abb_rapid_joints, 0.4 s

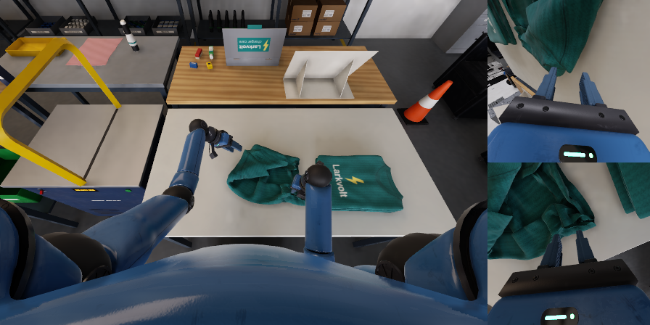R joints 3 -12 125 1 -104 -159, 384 -229 108, 16 0 -99, -40 -91 -7, 30. L joints -3 27 63 40 -84 -14, 612 41 91, 7 -64 -76, 29 74 -60, 45. Torso joints 736. Base. Head 0 60. Camera 97 0 845, 50 0 -87, 0 -100 0
T_ROB_R: MoveAbsJ [2.9,-11.8,124.9,0.6,-104.0,-158.6], vmax, fine, tool0;
T_ROB_R: g_MoveTo 29.7;
T_ROB_L: MoveAbsJ [-3.4,27.3,63.4,40.0,-84.2,-13.7], vmax, fine, tool0;
T_ROB_L: g_MoveTo 44.8;
Set_torso [736.3];
Set_base [0.0,0.0,0.0];
Set_head [0.1,59.9];

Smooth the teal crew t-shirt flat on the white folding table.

T_ROB_R: MoveAbsJ [5.2,-12.1,123.4,0.5,-103.2,-164.7], vmax, fine, tool0;
T_ROB_L: MoveAbsJ [-0.9,29.6,53.2,48.8,-80.6,-20.2], vmax, fine, tool0;
